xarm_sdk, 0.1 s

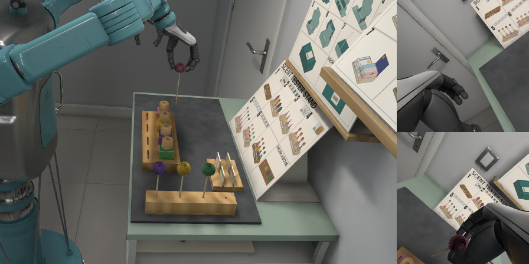R 519 75 251, 0 -1 -100, 100 -3 0, 28, tips 15 25 125, 21 68 126, 4 67 125. L 423 372 213, -1 0 -100, -99 -17 1, 50, tips 15 -14 124, 24 -79 125, 6 -79 125. Base. Camera 375 -1062 715, 17 84 -52, 98 -12 13
right.set_servo_cartesian([518.9, 74.7, 250.6, -179.7, 0.4, 88.2])
right.set_gripper_position(245)
right.move_thumb(15.4, 24.8, 124.8)
right.move_index(20.8, 68.0, 125.5)
right.move_middle(4.0, 67.1, 125.3)
left.set_servo_cartesian([423.4, 372.1, 212.5, 179.6, 0.2, -80.1])
left.set_gripper_position(442)
left.move_thumb(15.5, -14.3, 124.4)
left.move_index(23.8, -79.4, 125.3)
left.move_middle(5.9, -79.0, 125.5)
base.move(0.0, 0.0, 0.0)

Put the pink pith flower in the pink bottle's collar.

right.set_servo_cartesian([509.7, 106.4, 254.2, -179.9, 0.1, 90.0])
right.set_gripper_position(115)
right.move_thumb(15.6, 28.9, 124.3)
right.move_index(20.1, 65.9, 125.3)
right.move_middle(4.1, 65.3, 124.7)
left.set_servo_cartesian([423.3, 372.1, 212.6, 179.6, 0.1, -80.1])
left.set_gripper_position(441)
left.move_thumb(15.6, -14.1, 124.3)
left.move_index(23.9, -79.6, 125.3)
left.move_middle(5.8, -78.5, 125.4)
